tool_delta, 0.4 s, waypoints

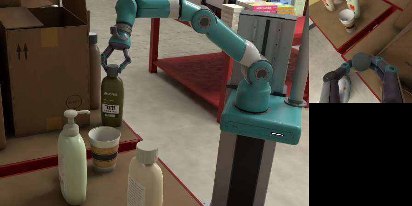R -111 468 1314, -16 76 -63, -97 0 25, 30, tips 0 -21 122, 10 23 123, -10 23 123. Camera 674, 2 41 91, 100 -5 0

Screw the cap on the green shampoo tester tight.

R494500509493499510486t500525489i500479493m500479493
